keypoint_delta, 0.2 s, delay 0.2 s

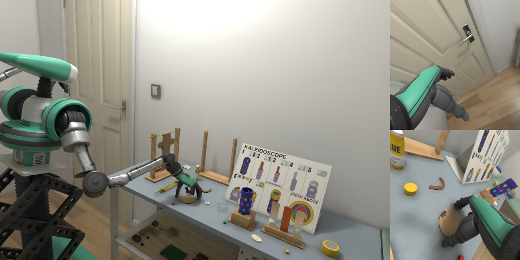R 15 659 1134, 1 100 -1, 100 -1 2, 90, tips 15 -6 125, 24 100 125, 6 100 125, -10 40 66, -21 39 59. L -890 298 1731, 0 100 0, -57 0 -82, 96, tips 15 12 123, 21 -106 124, 4 -106 125, -13 -107 122, -28 -104 102. Base. Camera 677, 2 27 96, 100 -8 0

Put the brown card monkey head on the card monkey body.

R500505500496499500505499501t499499500i500500500m500500500r500500499l500500499 L500500500 B500500500
